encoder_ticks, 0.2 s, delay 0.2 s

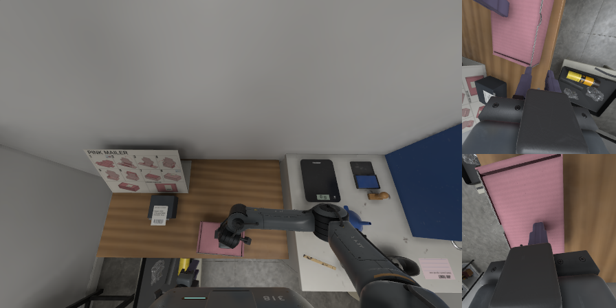R joints 30 15 -94 98 -60 -52 68, 146 37 880, -7 16 -99, 99 -5 -8, 0. L joints -47 42 -62 120 50 -29 -70, 25 152 917, 40 -15 -91, -91 4 -41, 30. Torso joints 641. Base. Head 0 69. Camera 216 0 1749, 36 0 -93, 0 -100 0
2391,2219,973,3160,1360,1451,2827,0,1510,2531,1345,3412,2614,1720,1257,30,641,0,0,2048,2047,2830

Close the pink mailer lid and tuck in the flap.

2393,2239,980,3189,1362,1459,2824,0,1480,2620,1383,3356,2688,1934,1347,45,640,0,0,2048,2048,2830
